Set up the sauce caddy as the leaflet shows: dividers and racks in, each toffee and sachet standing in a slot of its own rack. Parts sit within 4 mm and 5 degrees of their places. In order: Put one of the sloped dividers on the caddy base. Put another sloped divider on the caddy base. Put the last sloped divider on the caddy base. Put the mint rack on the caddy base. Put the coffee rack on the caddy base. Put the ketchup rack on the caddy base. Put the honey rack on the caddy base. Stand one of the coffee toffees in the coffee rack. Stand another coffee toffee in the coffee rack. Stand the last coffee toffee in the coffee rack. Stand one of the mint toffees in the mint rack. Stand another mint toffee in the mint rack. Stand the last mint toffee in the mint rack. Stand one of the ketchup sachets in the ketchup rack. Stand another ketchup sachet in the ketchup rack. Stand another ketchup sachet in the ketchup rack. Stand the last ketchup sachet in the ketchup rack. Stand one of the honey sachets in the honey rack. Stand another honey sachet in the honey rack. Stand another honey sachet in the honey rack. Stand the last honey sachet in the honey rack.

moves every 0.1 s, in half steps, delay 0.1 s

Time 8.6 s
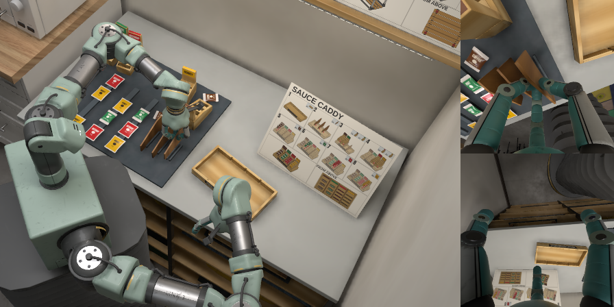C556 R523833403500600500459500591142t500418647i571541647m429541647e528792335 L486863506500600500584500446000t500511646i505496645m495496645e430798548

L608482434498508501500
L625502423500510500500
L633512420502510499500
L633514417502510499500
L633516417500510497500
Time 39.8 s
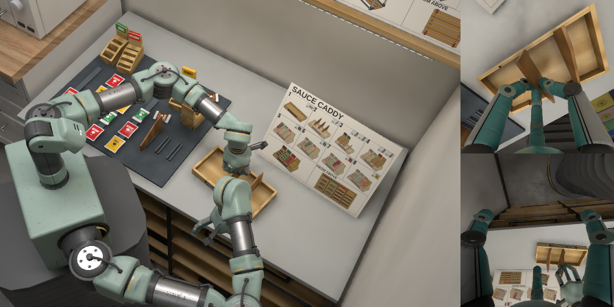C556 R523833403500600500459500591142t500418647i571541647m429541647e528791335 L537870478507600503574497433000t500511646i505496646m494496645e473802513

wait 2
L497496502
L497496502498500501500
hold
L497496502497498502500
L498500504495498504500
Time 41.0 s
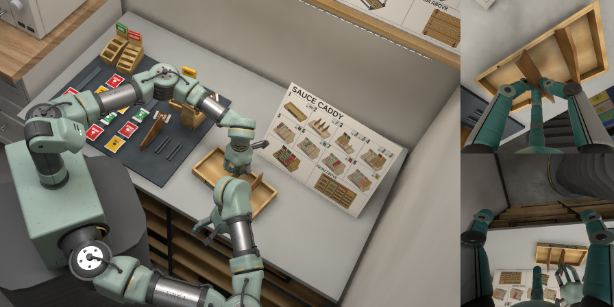C556 R523833403500600500459500591142t500418647i571541647m429541647e528791335 L537872478503600498575497433000t500511646i505496646m494496645e474804512

L498518501
hold
hold
hold
hold
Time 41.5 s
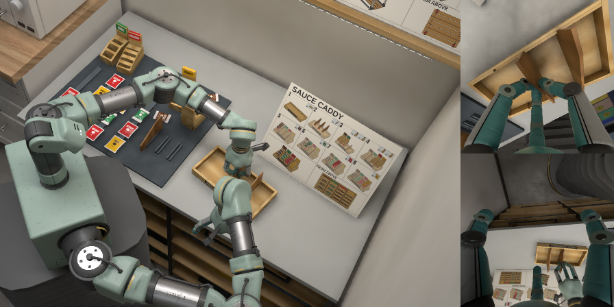C556 R523833403500600500459500591142t500418647i571541647m429541647e528791335 L537875478502600497575497433000t500511646i505496646m494496645e474805512

L494496502t500482490i481512485m519512486
L492494506t500494497i493505496m507504496
L492492506t500501500i501500500m499500500
L494490505t500502500i502499500m498499500
L494470502t500503499i502499499m497499499
L494450502t500499499i499501499m501501499
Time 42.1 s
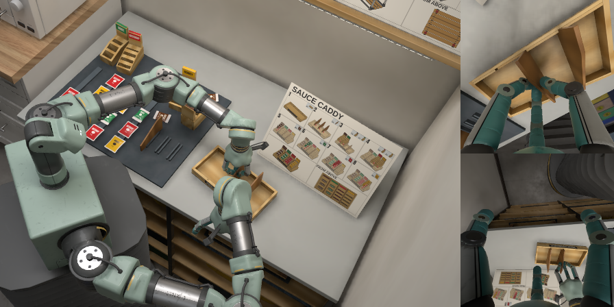C556 R523833403500600500459500591142t500418647i571541647m429541647e528791335 L537874479502600497575497433006t500514647i507494646m492494645e473805513

L483434508t500503500i504498500m497498500
L463434518500498500500t500508500i512494500m491495501
L427450539500496500500t500508500m490495501
L390470560501492502500t500505500i509496501m492496501
L361486575501490502500
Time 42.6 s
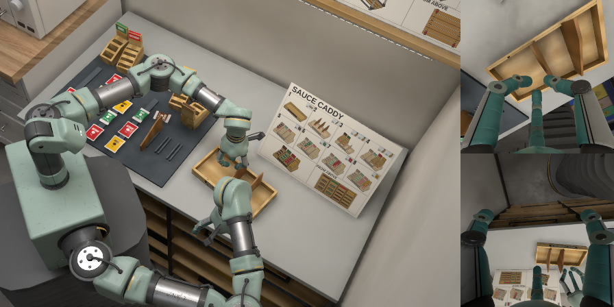C556 R523833402500600500459500591142t500418647i571541647m429541647e528791335 L528864484502600498576497435025t500522646i518489646m483490646e467798522

L347494583501490502500m498499501
L341496585500490503500
L338498585500490503500
L338498585500490503500
L338498585501490502500
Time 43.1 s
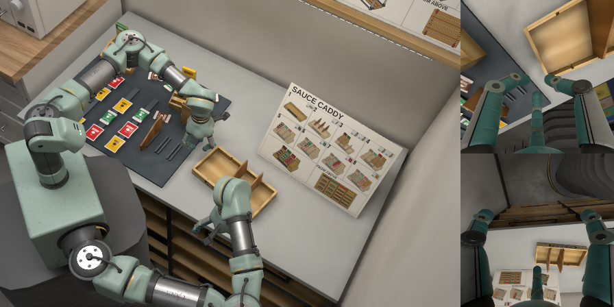C556 R523833403500600500459500591142t500418647i571541647m429541647e528791335 L499863501502600498580498440028t500522647i519489647m481489647e441797543

L339498586502490503500
L341498582502490503500
L350498578502490503500
L367498567501490502500
L404498549
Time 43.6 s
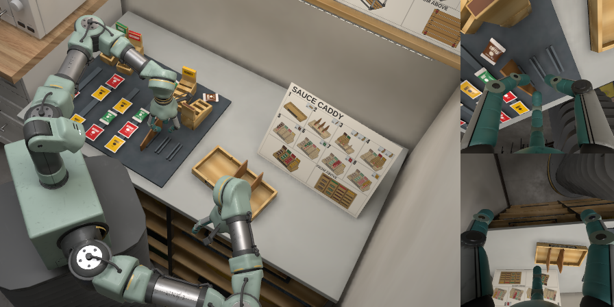C556 R523833403500600500459500591142t500418647i571541647m429541647e528791335 L470863518501600500584499446028t500522647i519489647m481489647e409796553

L439498529
hold
L488498504
hold
hold
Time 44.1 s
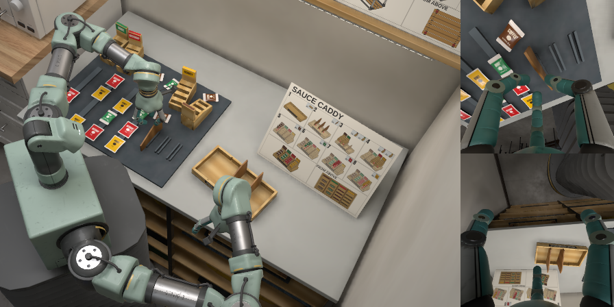C556 R523833403500600500459500591142t500418647i571541647m429541647e528791335 L462863522501600500585499447028t500522647i519489647m481489647e400796554

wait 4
L500496497
hold
hold
L499498496
hold
hold
L499498498
L499504498
L499514498
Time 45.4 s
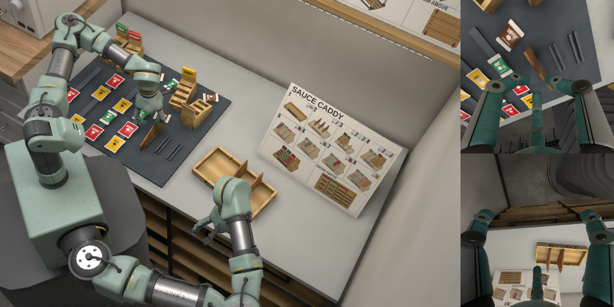C556 R523833403500600500459500591142t500418647i571541647m429541647e528791335 L462863521501600500585499447028t500522647i519489647m481489647e400796554

L499532498500500503500
L500550497
L500558497t500495500i496503500m504503500
L500556497
L500542497t500495500i495503500m505503500
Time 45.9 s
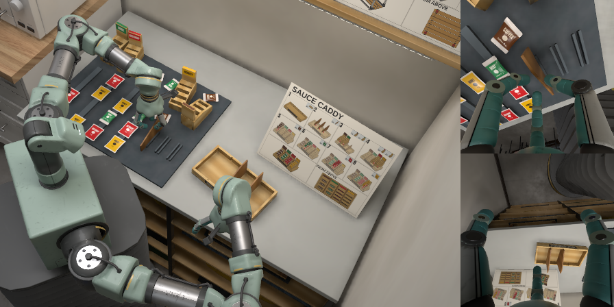C556 R523833403500600500459500591142t500418647i571541647m429541647e528791335 L463871521499600500585500447024t500520647i518490647m483490647e402800554

Lt500495500i495502500m505503500
Lt500495500i495502500m505503500
Lt500495500i495503500m505503500
Lt500495500i495503500m505503500
Lt500499500i495503500m505503500
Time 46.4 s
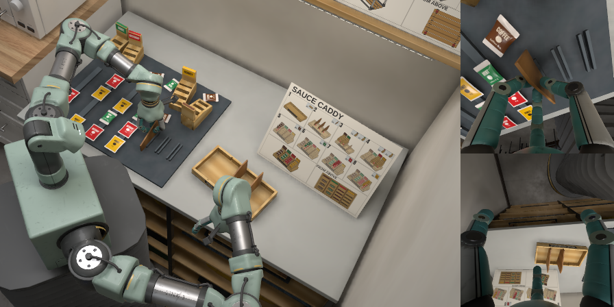C556 R523833403500600500459500591142t500418647i571541647m429541647e528791335 L463876521499600500585500447009t500513647i511493647m489494647e402801554

Lt500501499i499501499m506504499
Lt500497499i498502498m503502498
Lt500487494i489508492m511507492
Lt500479489i478513484m521513483
Lt500476485i472517478m526517477
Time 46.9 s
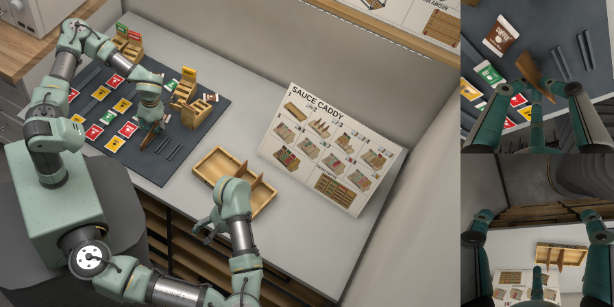C556 R523833403500600500459500591142t500418647i571541647m429541647e528791335 L463876521499600500585500447002t500511647i507495646m495495646e402801554

Li474516479
L497492500i475516479
L497486500
L499462498
L499430498
L511410491500502500500
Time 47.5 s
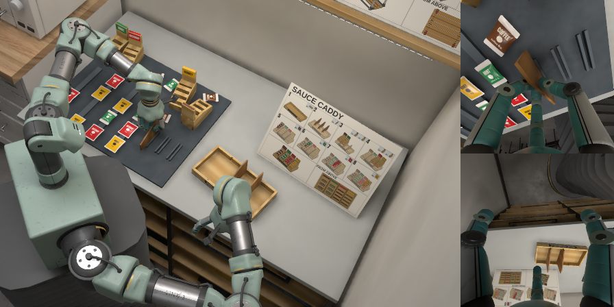C556 R523833403500600500459500591142t500418647i571541647m429541647e528791335 L463873521499600500585500447000t500511646i505496645m495496646e402800554

L531410484
L563434467501506502500
L596468451501508502500
L622494439501510502500
L636510430500510500500
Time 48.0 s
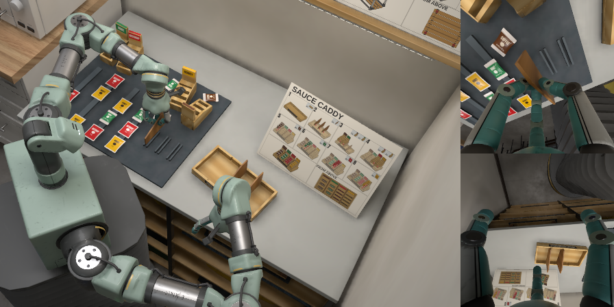C556 R523833403500600500459500591142t500418647i571541647m429541647e528791335 L473860516499600500583501444000t500511646i505496645m495496646e416795552

L639516428500510500500
L641516427499510498500
L641518427500512497500
L642518428500512497500
L637518429500512497500
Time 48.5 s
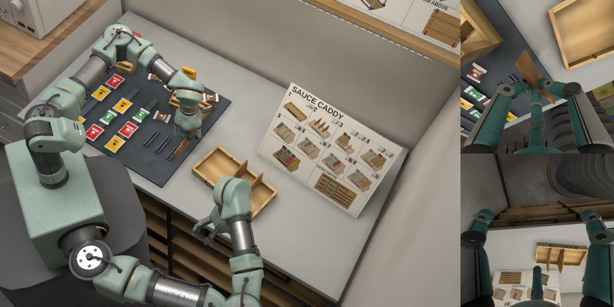C556 R523833403500600500459500591142t500418647i571541647m429541647e528791335 L500864502499600500579501439000t500511646i505496645m495496646e445797540

L634518432500510497500
L614514442500508497500
L584510455500506497500
L550504474
L523500487
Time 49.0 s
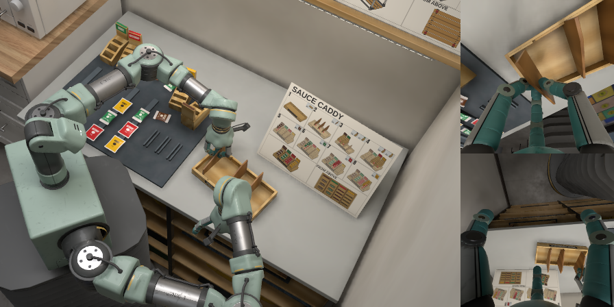C556 R523833403500600500459500591142t500418647i571541647m429541647e528791335 L523867490499600500575501434000t500511646i505496645m495496646e463799526

hold
hold
hold
hold
hold
hold
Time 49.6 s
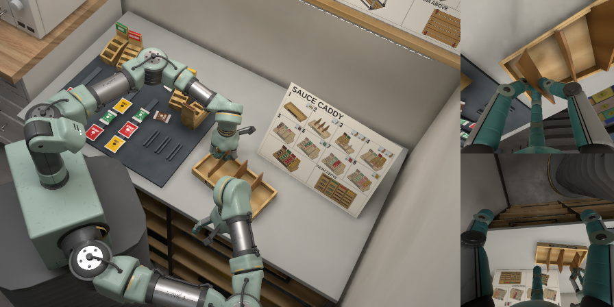C556 R523833403500600500459500591142t500418647i571541647m429541647e528791335 L525867489500600500575500434000t500511646i505496645m495496646e464799525

hold
L497498502
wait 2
L497500500
L497504500499502498500
L497506500
L497508500498502497500
hold
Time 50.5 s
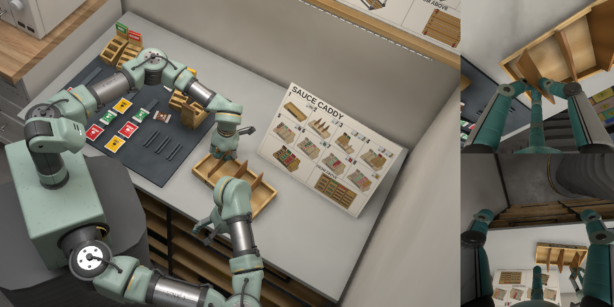C556 R523833403500600500459500591142t500418647i571541647m429541647e528791335 L525868490500600499574499433000t500511646i505496645m495496646e464800525

hold
L497500500
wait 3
L497498500
L497498500498498501500
L499500498
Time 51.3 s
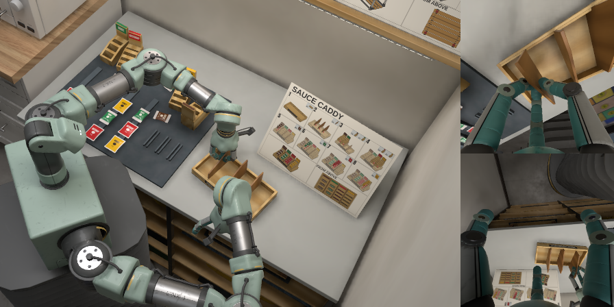C556 R523833403500600500459500591142t500418647i571541647m429541647e528791335 L525869490501600499574498433000t500511646i505496645m495496646e463801525

L499504498
L497510500
L497518500
L497524500
L497528500
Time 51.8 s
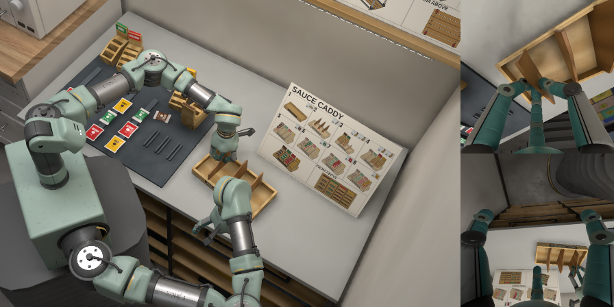C556 R523833403500600500459500591142t500418647i571541647m429541647e528791335 L525871489500600498575498434000t500511646i505496645m495496646e464803525

L497526500
L497520500
hold
hold
hold
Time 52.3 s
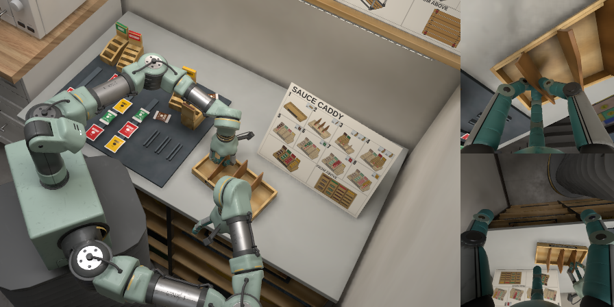C556 R523833403500600500459500591142t500418647i571541647m429541647e528791335 L525876489500600498575498434000t500511646i505496645m495496645e464805525

L494496502t500482490i481512485m520513485
L492494503t500494497i493504496m507505496
Lt500501500i501500500m499500500
L495490504t500502500i502499500m498499500
L497470502t500503499i502499499m497499499
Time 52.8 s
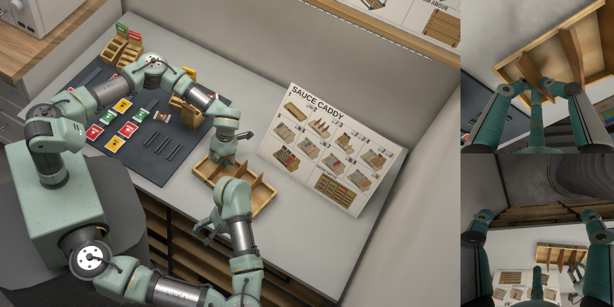C556 R523833403500600500459500591142t500418647i571541647m429541647e528791335 L525876490501600498575498434004t500513647i507495646m494495646e463805525

L494448502500498500500t500503499i503498499m497498499
L487428503500488500500t500509499i509496500m491495500
L475418504500472500500t500507500i509496501m491496501
L453418508500442500500t500504500m492497501
L431422513500414500500t500500501i504498502
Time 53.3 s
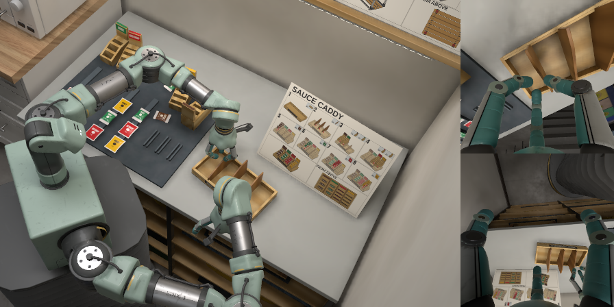C556 R523833403500600500459500591142t500418647i571541647m429541647e528791335 L522863490501600498582498443023t500521646i516490646m484490646e461798528

L412424517500390503500i502499501
L402426520500378503500
L400424522500372503500i501500500
L399426520500372503500e431492545
L399426520500370503500e435496540
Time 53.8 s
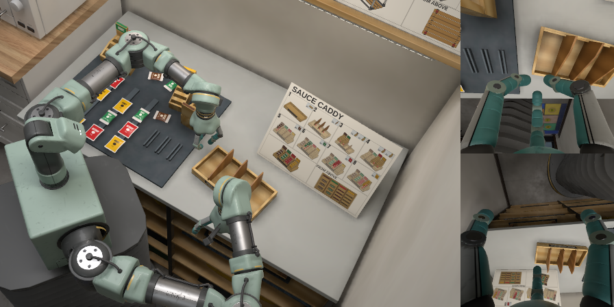C556 R523833403500600500459500591142t500418647i571541647m429541647e528791335 L506851494501600499600499509025t500521647i518490647m482490646e451794537

L399426520500370503500
L399424520500370503500
L399426520500370503500
L398426518500370503500
L401426519500372503500
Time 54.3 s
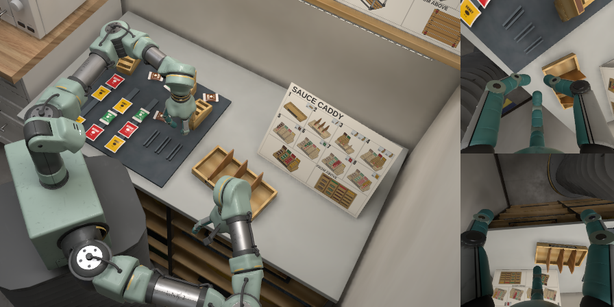C556 R523833403500600500459500591142t500418647i571541647m429541647e528791335 L485835499501600499550500587025t500521647i518490647m482490646e434792546

L414434516500388503500
L429448512500410503500
L453466508500440503500
hold
hold
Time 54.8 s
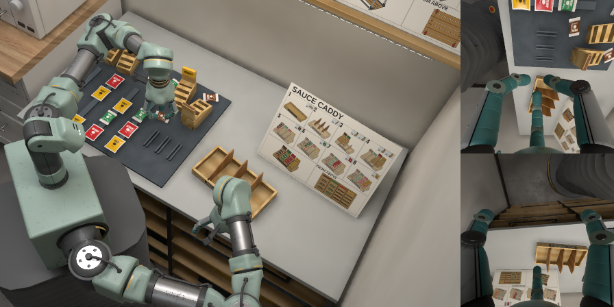C556 R523833403500600500459500591142t500418647i571541647m429541647e528791335 L473826502501600500496500600025t500521647i518490647m482490646e427790549

L496496498
hold
hold
hold
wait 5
B500501503
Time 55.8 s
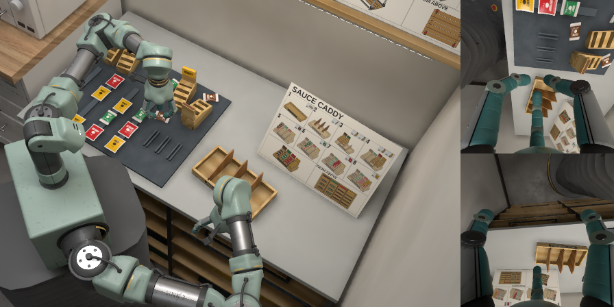C556 R523833403500600500459500591142t500418647i571541647m429541647e528791335 L472826502500600500493500600025t500521647i518490647m482490646e426790549

B500505511
B501508516
B501506512
hold
B500501502
